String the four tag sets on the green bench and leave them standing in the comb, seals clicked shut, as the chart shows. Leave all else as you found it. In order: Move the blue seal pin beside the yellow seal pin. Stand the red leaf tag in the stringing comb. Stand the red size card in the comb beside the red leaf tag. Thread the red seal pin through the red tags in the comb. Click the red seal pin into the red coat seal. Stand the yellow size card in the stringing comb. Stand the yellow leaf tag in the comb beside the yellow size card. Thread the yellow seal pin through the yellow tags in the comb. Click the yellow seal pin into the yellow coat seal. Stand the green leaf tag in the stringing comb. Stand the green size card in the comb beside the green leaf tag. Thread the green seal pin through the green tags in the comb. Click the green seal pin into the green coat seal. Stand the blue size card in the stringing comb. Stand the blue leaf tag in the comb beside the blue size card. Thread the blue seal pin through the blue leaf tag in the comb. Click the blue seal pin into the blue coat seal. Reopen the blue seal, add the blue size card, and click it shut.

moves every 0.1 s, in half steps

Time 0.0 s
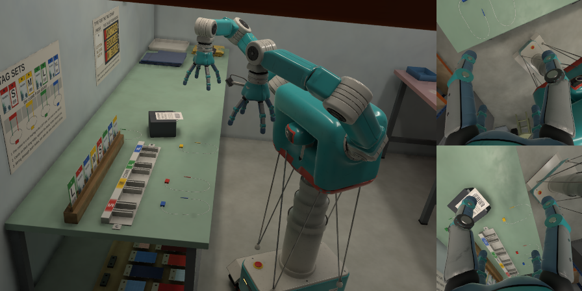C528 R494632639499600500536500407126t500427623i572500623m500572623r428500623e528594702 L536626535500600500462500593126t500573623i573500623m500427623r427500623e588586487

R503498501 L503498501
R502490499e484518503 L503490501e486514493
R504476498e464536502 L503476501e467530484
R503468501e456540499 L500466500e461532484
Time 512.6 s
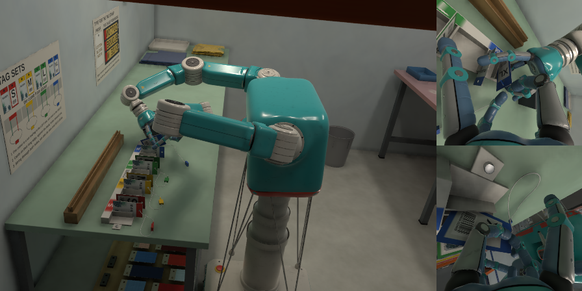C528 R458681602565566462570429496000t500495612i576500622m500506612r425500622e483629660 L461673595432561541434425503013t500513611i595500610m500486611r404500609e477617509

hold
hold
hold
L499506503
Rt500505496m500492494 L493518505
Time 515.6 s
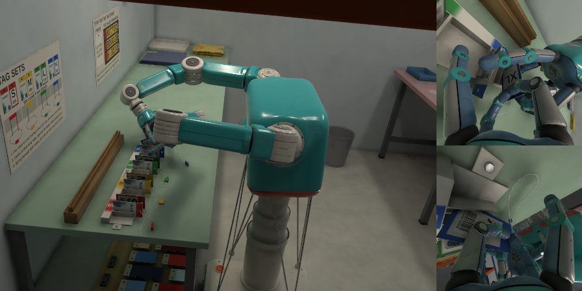C528 R458681602565566462571429496002t500493612i576500622m500508612r425500622e483629660 L456682598432561541434425503000t500505611i583500618m500494611r415500617e476625511

Ri513500493r488500494 Li495500502m500507495r506500503
Ri514500492m500503500r486500491 Li496500502
Ri513500491r486500490 Lt500497498i498500501m500505496
Ri509500493 Lr503500501
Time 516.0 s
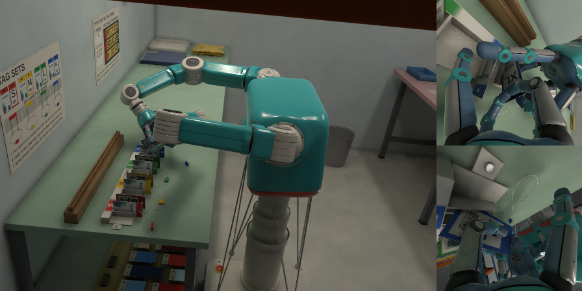C528 R458681602565566462571429496013t500487612i589500614m500514611r412500615e483629660 L456682598432561541434424503000t500504610i577500621m500495611r421500620e476625511

R499496503i507500495m500499500r492500493 Li501500499m500504497r501500500
R495492509r493500494 Li502500499r499500499
R494488511i502500498 L501496497
R492486512r494500495 L501496491i503500498r497500499
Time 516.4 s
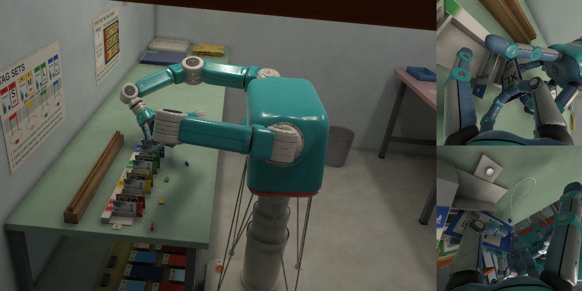C528 R457680603565566462571429496012t500487612i596500609m500513611r408500612e483629660 L456682598432561541434425503000t500504610i578500621m500495610r422500620e476625511

R495488509r497500497 L498492486i503500499r497500499
Rr497500497 L497486482
Rr499500499 L498478479i502500499m500505497
Ri501500500 L498474479
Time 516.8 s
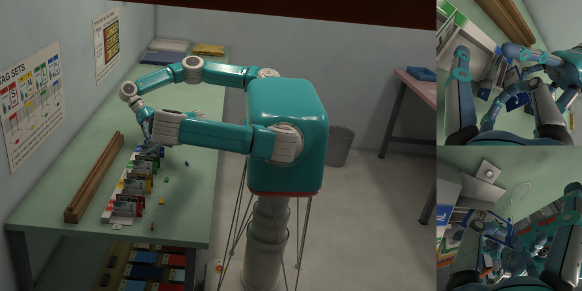C528 R456679604565566462571429496012t500487612i596500609m500513611r404500609e483628660 L455680594432561541434424503000t500504610i582500619m500495611r419500619e476623507

R494484492 L497474473e502474475
R484458477 L500476463
R481442454 L501480461
R486438430 L500482470
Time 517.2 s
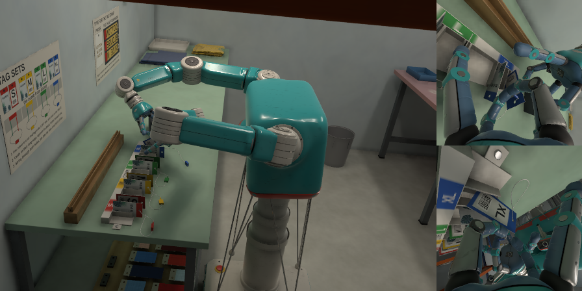C528 R453671599565566462571429496012t500487612i597500608m500513611r404500608e482627654 L455675587432561541434424503000t500504611i582500619m500496611r419500619e476618499

R494458435 L501490482
R498480468 L501494493
hold
hold
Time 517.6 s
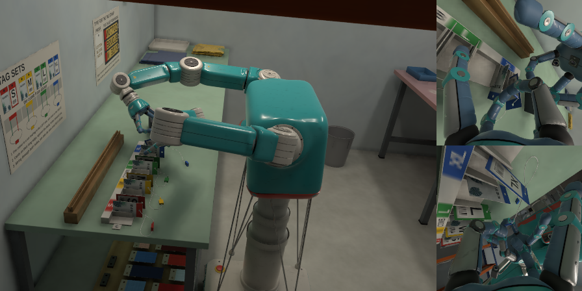C528 R452666591565566463570429496012t500487612i596500608m500513611r404500609e481625645 L455674585432561541434425503000t500504611i582500619m500496611r419500619e477618496

hold
hold
Lt500497498r499500499
hold
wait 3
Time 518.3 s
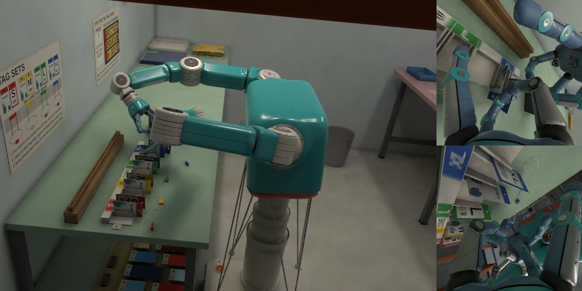C528 R452666591565566462570429496012t500487612i596500608m500513611r404500609e481625645 L455674585432561541434425503000t500504611i582500619m500495611r418500618e477618497

hold
hold
hold
hold
hold
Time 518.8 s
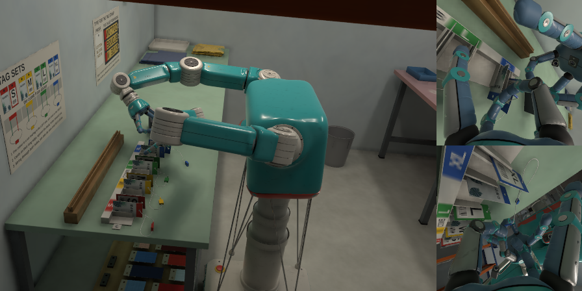C528 R452666591565566462570429496012t500487612i596500608m500513611r404500609e481625645 L455674585432561541434425503000t500504611i582500619m500495611r418500618e477618497

hold
hold
hold
hold
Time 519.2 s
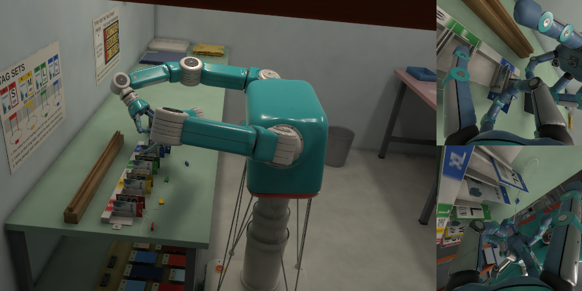C528 R452666591565566462570429496012t500487612i596500608m500513611r404500609e481625645 L455674585432561541434425503000t500504611i582500619m500495611r418500618e477618497

hold
hold
hold
hold
hold
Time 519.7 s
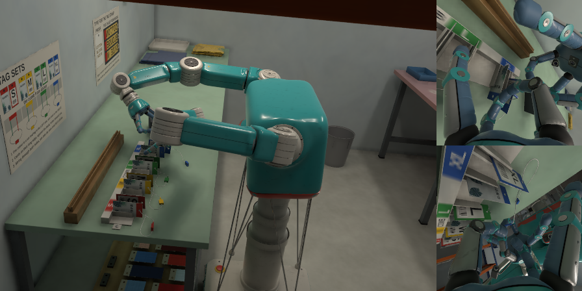C528 R452666591565566462570429496012t500487612i596500608m500513611r404500609e481625645 L455674585432561541434425503000t500504611i582500619m500495611r418500618e477618497

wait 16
Lt500496497m500504498
hold
hold
hold
R513508495
R523518488
R526522489
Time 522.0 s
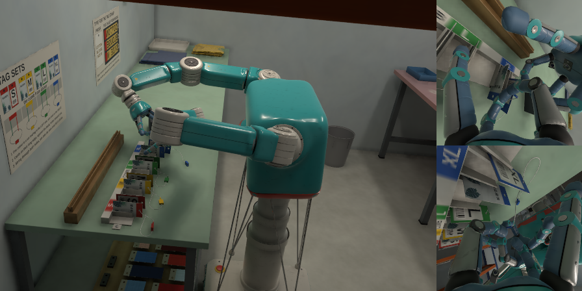C528 R454668590565566462570429496012t500487612i596500608m500513611r404500609e481626647 L455674585432561541434425503000t500504611i582500619m500495611r418500618e477618497

R522520491
R518514490
R513506495
R507502497
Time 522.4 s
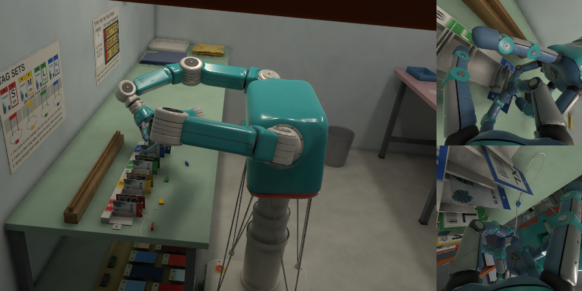C528 R458672588565566462570429496012t500487612i596500608m500513611r404500609e481626650 L455674585432561541434425503000t500504611i582500619m500495611r418500618e477618497

hold
hold
Rt500505500m500496500
Rm500495500
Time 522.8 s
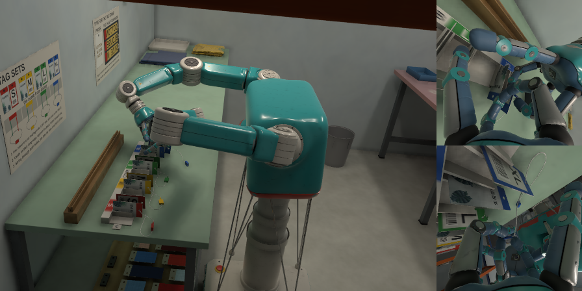C528 R458673588565566462570429496009t500489612i596500608m500512612r404500609e481627650 L455674585432561541434425503000t500504611i582500619m500495611r418500618e477618497

Rt500505500m500495500
Rt500506500m500494500
Rt500504500m500497500
Rt500503497i499500501m500496496r501500501
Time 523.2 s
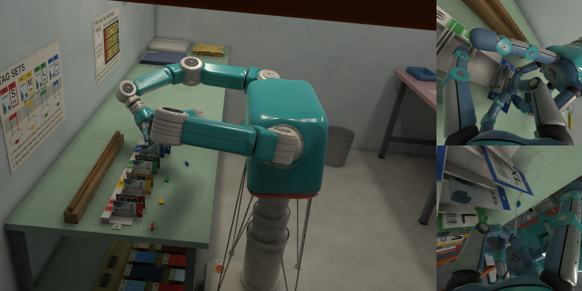C528 R458673588565566462570429496001t500494613i596500608m500508613r404500609e481627650 L455674585432561541434425503000t500504611i582500619m500495611r418500618e477618497

Rt500505494i497500503m500492492r504500503
Rt500506493i494500505m500489490r505500504
Ri494500505m500490492r505500504
Rt500507495i494500505m500490493r505500504
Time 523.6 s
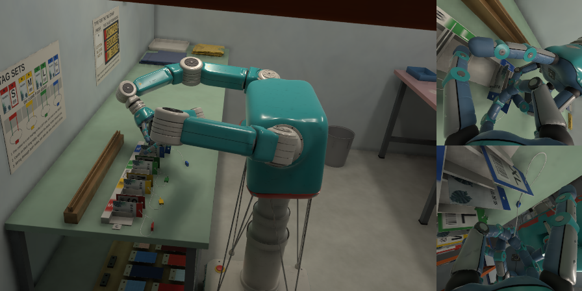C528 R458673587565566462570429496000t500494610i591500613m500507610r409500612e481627650 L455674585432561541434425503000t500504611i582500619m500495611r418500618e477617497

Ri495500504r505500504
Rt500506496i495500504r506500504 Lt500497497m500503498
Rm500491494r506500504 Lt500499499m500501499
Ri497500502r506500504 Lt500501500m500499500
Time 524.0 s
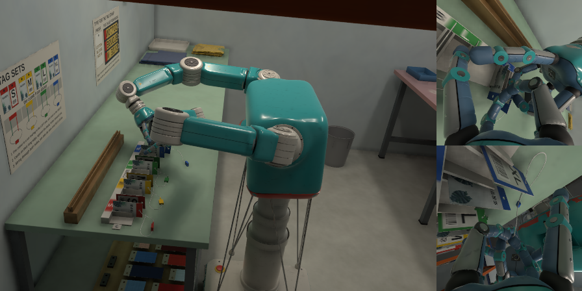C528 R458673587565566462570429496000t500494611i586500617m500507610r415500617e481627650 L455674585432561541434425503000t500504611i582500619m500495611r418500618e477617497

Rr506500503 Lt500502500m500498500
Rr505500503 Lt500504500m500496500
Rt500505496i499500500m500492495r504500502 Lt500505500m500495500
Ri499500501r504500502 Lt500508500i507500496m500493500r493500496
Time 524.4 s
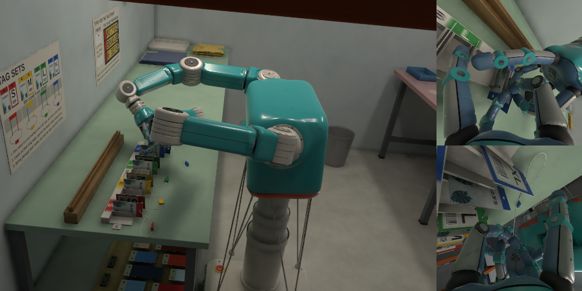C528 R458673588565566462570429496000t500494611i584500618m500506610r420500620e481627650 L455674585432561541434425503002t500508611i582500619m500492611r418500618e477618497

Ri498500501r503500501 Li510500493r491500495
Ri497500502 Lt500503500i511500492r491500494
Ri499500501r502500501 Li508500494r492500494
Ri499500501 L502496499i505500496
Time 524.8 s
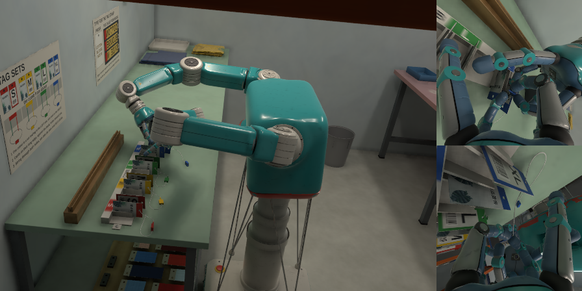C528 R458672587565566462570429496000t500494611i582500619m500507610r423500621e481627650 L455674585432561541434425503012t500513611i593500611m500487611r409500613e477618497

L506494493i503500497r497500497
Ri502500499 L509490485r497500497
L510488483i502500498
L512486482497500499500t500505500m500495500
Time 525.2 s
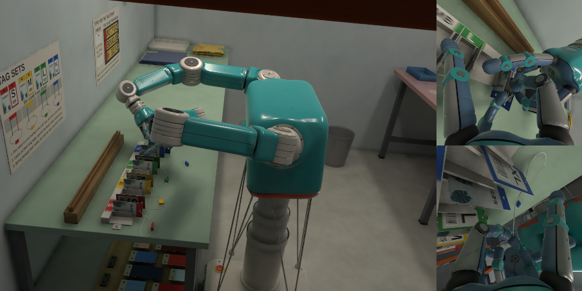C528 R458672587565566462570429496000t500494611i583500619m500507610r424500622e481627650 L456673582432561541434425503012t500513611i593500611m500487611r405500609e477617494

L514478472496498491500t500506500m500494500
L513468458493498479500e519456457
L511460439489496470500i503500497e531436439
R503496501501500502500 L513450427486494462500i503500497
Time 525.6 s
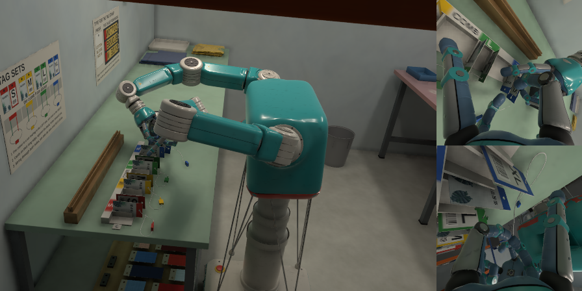C528 R458672588565566462571429496000t500494611i584500618m500507610r424500622e481627650 L459666570443574535422438505024t500519611i594500610m500482611r404500608e481608485

R509500505505498513500 L511448424486494461500
R514506507510496524500 L507452423485494459500
R518510512515494535500 L504454422485492459500
R521514515518494542500 L504454427486492461500
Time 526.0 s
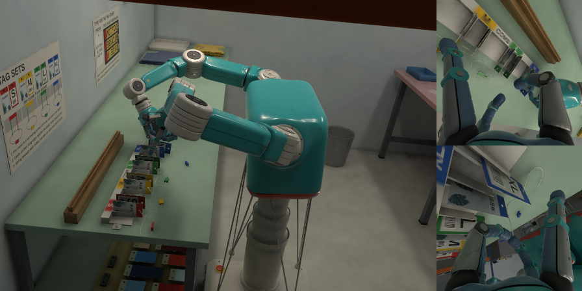C528 R460675589553579469581442494000t500494611i584500618m500507610r424500622e483620656 L460657555464590525408461506024t500519611i594500611m500481611r404500608e490598471

R525514518521494543500 L504464442489494468500
R525514518521492545500e522432521 L504474459490496476500
R524514516519492546500e520438511 L503484477495498487500
R523514512519494544500e518446501
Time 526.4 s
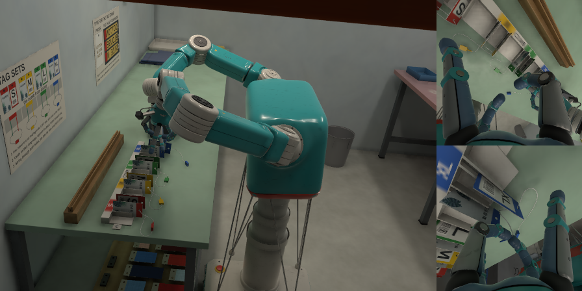C528 R465680594520597486597479492000t500494610i584500618m500507610r424500622e487607661 L461652545480596518402479505024t500519611i594500611m500481611r404500608e494597467

R515518511520494542500e514452487
R506522508518494538500e511458476
R497526508517496534500e506470467
R492524506515498531500
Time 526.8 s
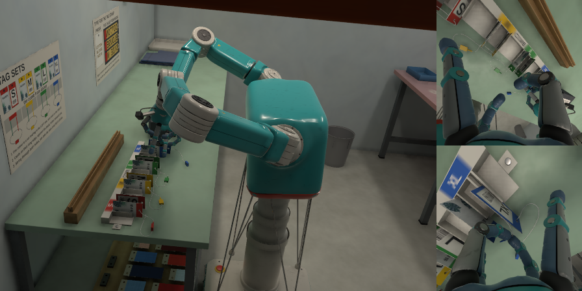C528 R465686596493600500600507494000t500494610i584500618m500507610r424500622e490598656 L461652545480596518402479505024t500519611i594500611m500481611r404500608e494597467

R491518504510498524500
R493510503506498515500
R494502500503498507500
hold
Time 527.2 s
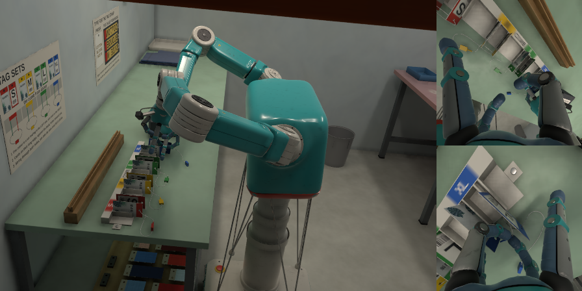C528 R463688596483598504598517496000t500494610i584500618m500507610r424500622e490596652 L461652545480596518402479505024t500519611i594500611m500481611r404500608e494597467

hold
hold
hold
hold
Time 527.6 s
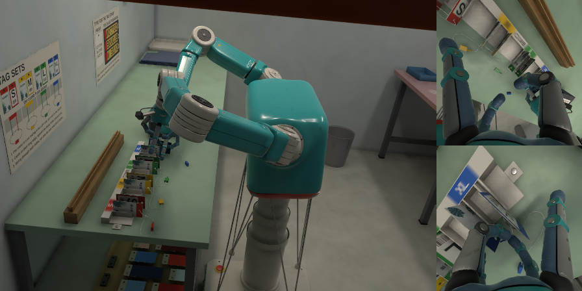C528 R463688596483598504598517496000t500494610i584500618m500507610r424500622e490596652 L461652545480596518402479505024t500519611i594500611m500481611r404500608e494597467

hold
hold
hold
hold
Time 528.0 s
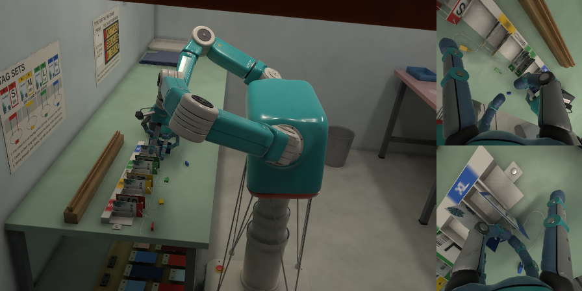C528 R463688596483598504598517496000t500494610i584500618m500507610r424500622e490596652 L461652545480596518402479505024t500519611i594500611m500481611r404500608e494597467

hold
hold
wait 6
L502498499
hold
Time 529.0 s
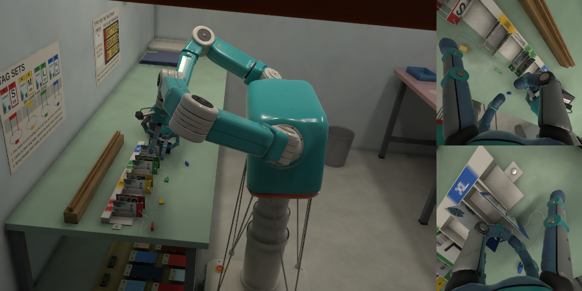C528 R463688596483598504598517496000t500494610i584500618m500507610r424500622e490596652 L461652545480596518402479505024t500519611i594500611m500481611r404500608e494597467

hold
hold
hold
hold
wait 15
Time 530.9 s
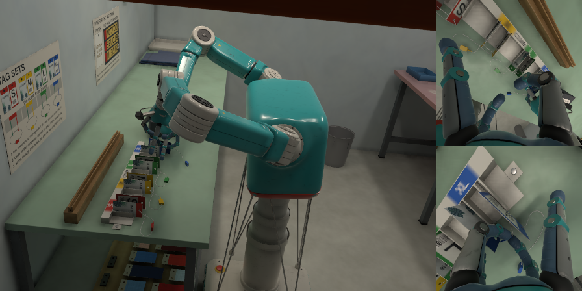C528 R463688596483598504598517496000t500494610i584500618m500507610r424500622e490596652 L461652545480596518402479505024t500519611i594500611m500481611r404500608e494597467

hold
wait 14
R501498502498500501500t500507495m500490492r499500499
R499502503494500500500t500509493m500486489
R497506503489500500500
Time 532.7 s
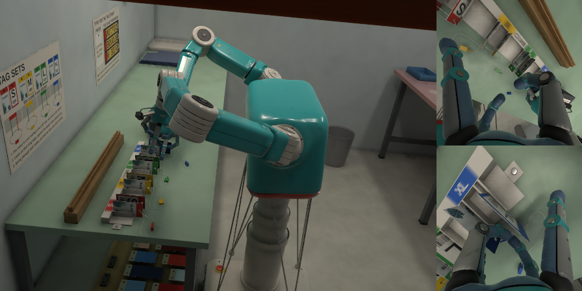C528 R462689597483599501598517496000t500495610i584500618m500506610r424500621e490596653 L461652545480596518402479505024t500519611i594500611m500481611r404500608e494597467

R495508504487498501500t500509493m500486489r501500500
R497508503487498501500
R497506503487498501500
R497504499492498501500
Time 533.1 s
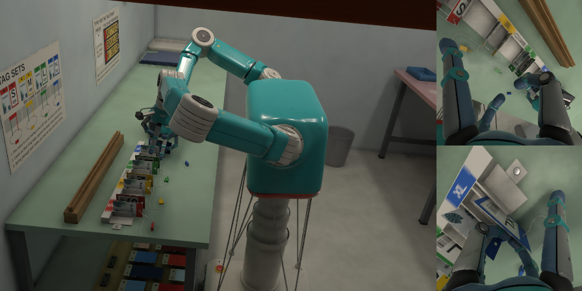C528 R461691597482598491598517496000t500495610i584500618m500506610r425500622e490599659 L461652545480596518402479505024t500519611i594500611m500481611r404500608e494597467

R499500492
R500498489
R500498489
R500498489
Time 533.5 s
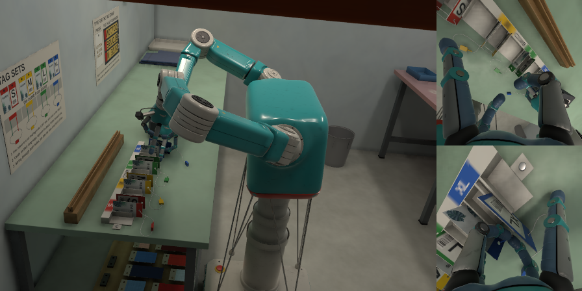C528 R461691595482598491598518496000t500495610i584500618m500506610r425500622e489600658 L461652545480596518402479505024t500519611i594500611m500481611r404500608e494597467

R500498489
R501498491
R501498493
R501498493
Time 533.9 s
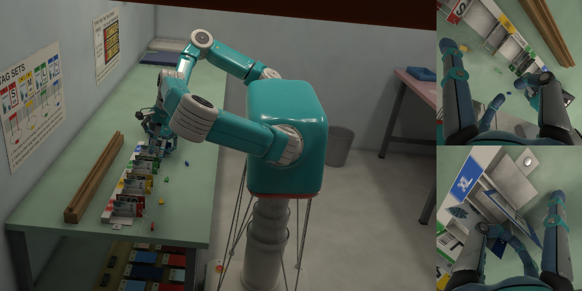C528 R461691593482598491598518496000t500495610i584500618m500506610r425500622e488600656 L461652545480596518402479505024t500519611i594500611m500481611r404500608e494597467

R501498493
R501498493
R500498494
R502498499
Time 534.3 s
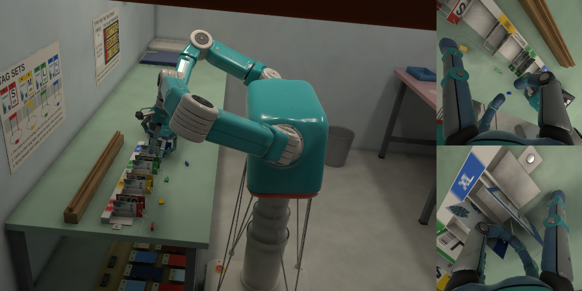C528 R460691592482598491598518496000t500495610i584500618m500506610r425500622e488601655 L461652545480596518402479505024t500519611i594500611m500481611r404500608e494597467

R503496501
hold
hold
hold
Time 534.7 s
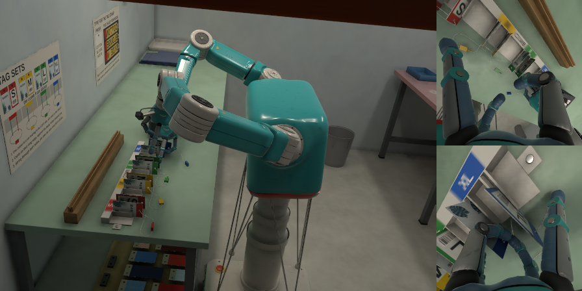C528 R461691592482598491598518496000t500495610i584500618m500506610r425500622e488600655 L461652545480596518402479505024t500519611i594500611m500481611r404500608e494597467

hold
hold
hold
hold
